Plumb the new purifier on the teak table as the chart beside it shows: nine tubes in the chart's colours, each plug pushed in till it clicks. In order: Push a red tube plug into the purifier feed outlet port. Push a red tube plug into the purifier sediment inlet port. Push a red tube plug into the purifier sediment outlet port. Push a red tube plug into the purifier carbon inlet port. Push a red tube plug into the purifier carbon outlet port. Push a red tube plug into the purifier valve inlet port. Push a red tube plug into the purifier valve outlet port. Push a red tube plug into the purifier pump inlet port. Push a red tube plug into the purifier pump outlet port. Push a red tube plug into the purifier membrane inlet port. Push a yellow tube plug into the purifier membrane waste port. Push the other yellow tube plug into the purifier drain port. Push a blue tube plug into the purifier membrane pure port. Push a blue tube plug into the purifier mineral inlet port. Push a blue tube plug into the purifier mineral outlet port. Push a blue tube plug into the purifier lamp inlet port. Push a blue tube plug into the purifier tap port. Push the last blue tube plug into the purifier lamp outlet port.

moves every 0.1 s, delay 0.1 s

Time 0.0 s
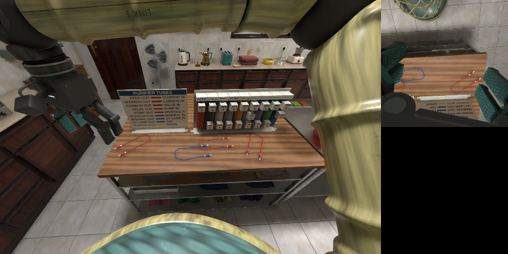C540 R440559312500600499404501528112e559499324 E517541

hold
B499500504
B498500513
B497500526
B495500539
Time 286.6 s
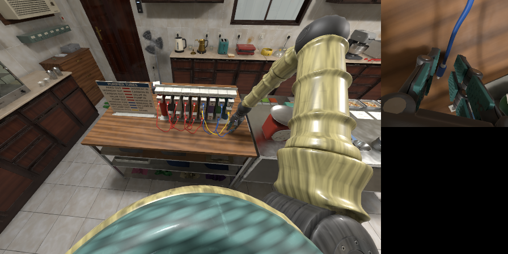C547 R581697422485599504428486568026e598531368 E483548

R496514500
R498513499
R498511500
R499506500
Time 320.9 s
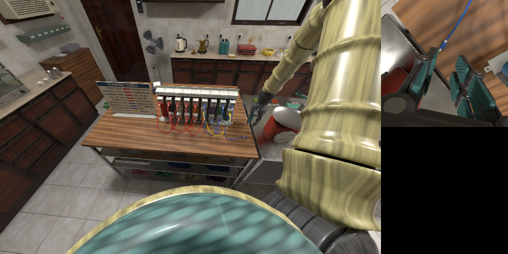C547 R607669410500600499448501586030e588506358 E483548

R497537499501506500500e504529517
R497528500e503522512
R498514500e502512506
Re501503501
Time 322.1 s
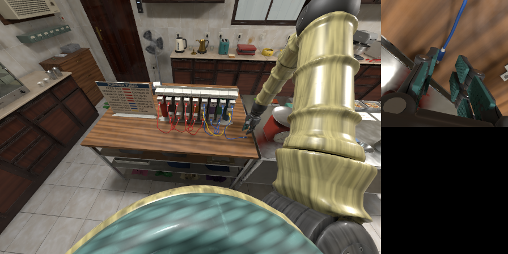C547 R606684410500600500455500589030e589516364 E483548

R500500500
R500500500500501500506
R498507497500498500500
R496519494500494500500
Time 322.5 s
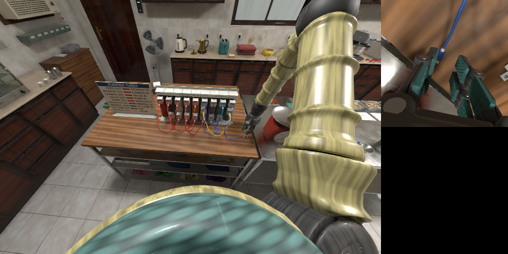C547 R606685410500600500456500590036e589517365 E483548

R495530492500492500500
R495535492500492500500
R496531494500494500500
R497525497
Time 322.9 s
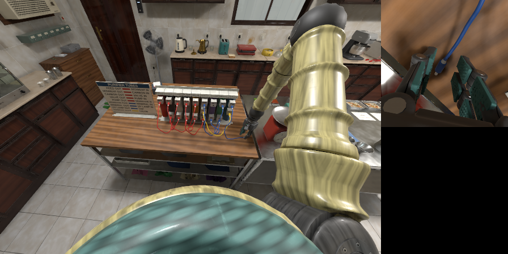C547 R604698407500600499446500584036e591528369 E483548

R498515498
R499505499
hold
hold
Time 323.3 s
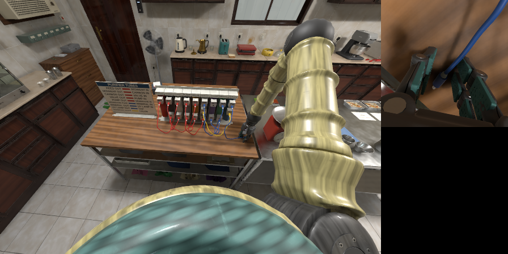C547 R604704407500600500445500583036e592532371 E483548

hold
hold
hold
R499499499
hold
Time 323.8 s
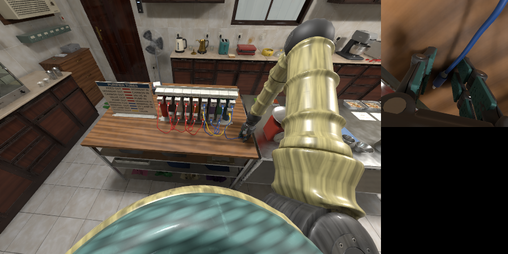C547 R604704407500600500445500583036e592531371 E483548

hold
R500499500500499499464
hold
R499499500500500500500
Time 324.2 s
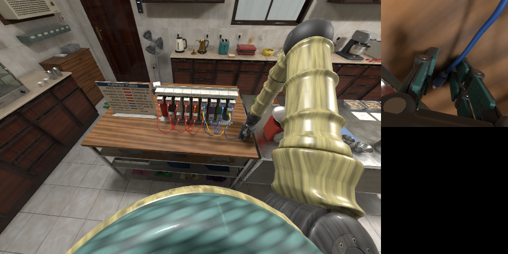C547 R604704407501600500444501583013e591531371 E483548

hold
hold
hold
hold
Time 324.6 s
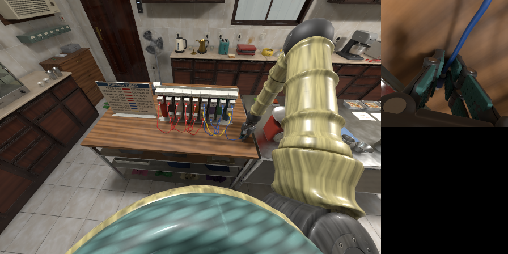C547 R604704407500600500444500583013e591531371 E483548

hold
R500489500500496499500
R500478501501491499500
R499466502502486499500
R500457501502481498500
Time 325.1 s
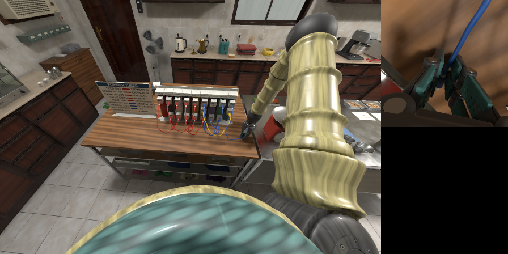C547 R604697407501600501437500577013e591523367 E483548

R500446503502477497500e499456477
R500440504502474497500e502452471
R500437504503473497500e506452465
R499437504503473498500e509454461
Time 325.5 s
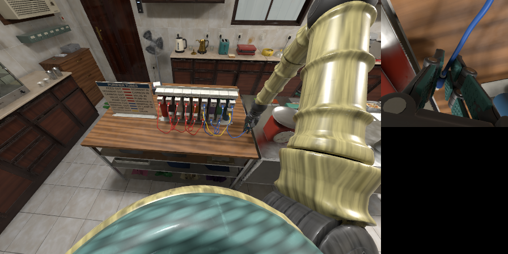C547 R604673409503600506413500549013e593503354 E483548

R492438505504474498500e509458460
R483441506504476498500e505461462
R468451507504482498500
R454461509505489499500
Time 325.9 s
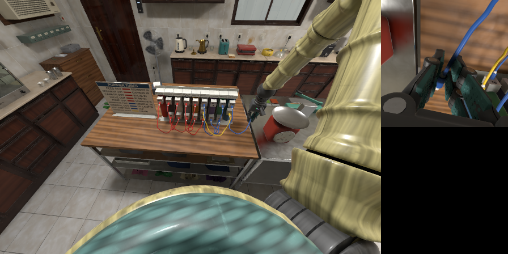C547 R599647412502599514401500514013e593486339 E483548

R444472509505495500500
R440479509505498500500
R439483508505499500500
R438484508505500500500
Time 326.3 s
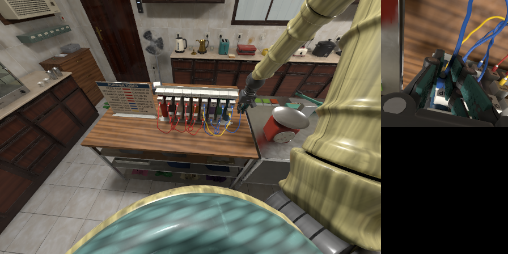C547 R578636415502598521400501507013e579479336 E483548

R438489509505500500500
R440498509505500500500
R449517509504500500500
R461534510504500501500
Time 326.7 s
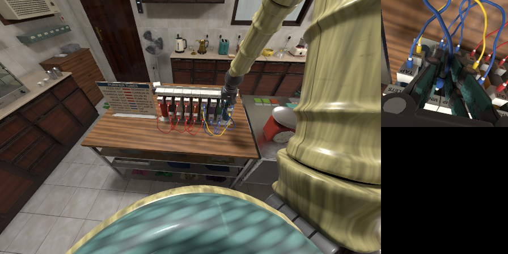C547 R548633419503596529400501507013e548477339 E483548

R479541510
R495539509
R502528509
R502516510
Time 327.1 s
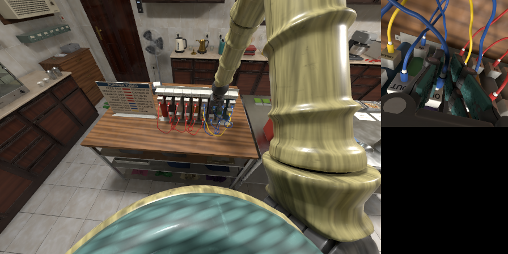C547 R540650422502595531400500507013e541489349 E483548

R501507506
hold
hold
hold
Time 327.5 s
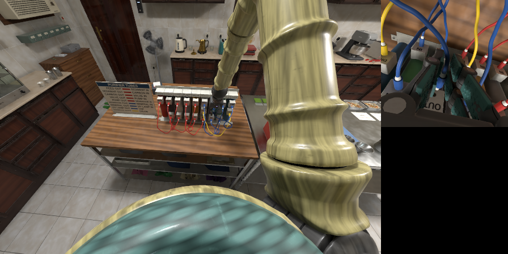C547 R541653425502595532400500507013e541491351 E483548

hold
hold
hold
hold
hold
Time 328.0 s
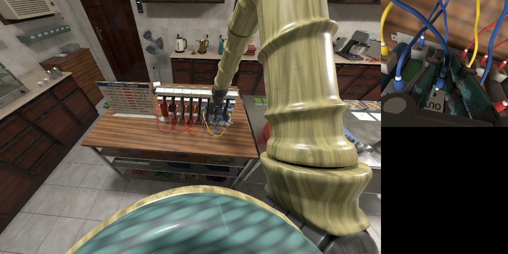C547 R541653425502595532400500507013e541491351 E483548

hold
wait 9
R500499504
R501499508
R501500508
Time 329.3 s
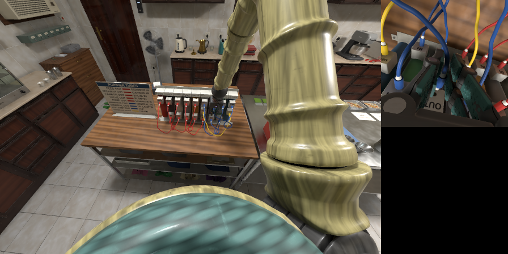C547 R541653426502595532400500507013e542491352 E483548

R500500507
R500499506
R500499505
R500500506
